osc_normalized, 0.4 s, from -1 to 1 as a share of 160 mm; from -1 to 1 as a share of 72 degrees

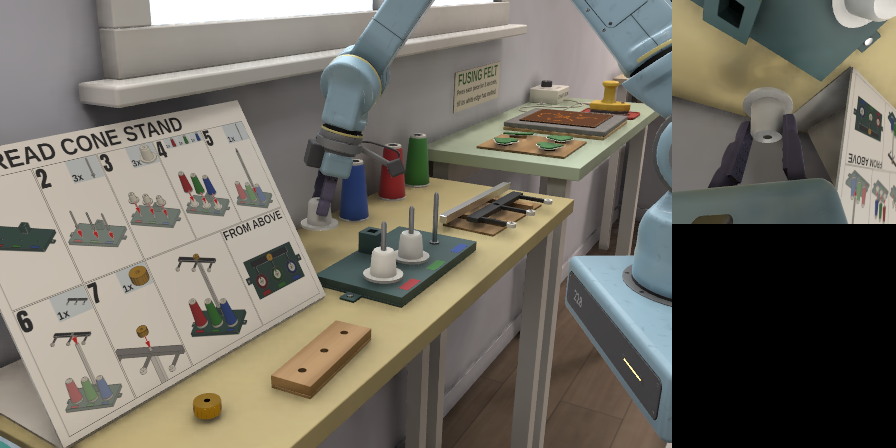R 525 -208 101, 26 5 -97, -21 98 0, 34. Camera 504 806 420, 0 -95 -32, -100 0 -1

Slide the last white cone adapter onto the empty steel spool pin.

[-0.515, -0.147, 0.233, 0.000, 0.000, 0.000, 0.20]
